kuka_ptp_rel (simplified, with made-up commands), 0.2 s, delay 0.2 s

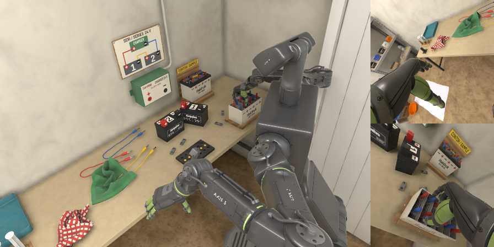R joints 121 122 -128 129 47 -62 42, 304 -484 139, 0 0 -100, 91 -41 0, 40, tips 14 8 124, 15 80 126, 6 45 63, -10 43 56, -22 42 51. L joints 60 118 -49 142 81 -64 52, 297 399 305, -1 1 -100, -96 -29 1, 96, tips 15 12 123, 21 -106 124, 4 -106 125, -13 -107 122, -28 -104 102. Torso joints 447. Base. Camera -21 816 1040, 37 -70 -61, -91 -40 -10

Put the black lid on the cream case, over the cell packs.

R: PTP_REL {A1 -0.24, A2 -0.28, A3 1.59, A4 0.24, A5 1.24, A6 -0.94, A7 -0.36}
R: GRIP(46.8)
R: SET_middle({middle_x 0.0, middle_y 0.0, middle_z 3.2})
R: SET_ring({ring_x 0.0, ring_y 0.6, ring_z 3.5})
R: SET_little({little_x -0.1, little_y -1.3, little_z 1.2})
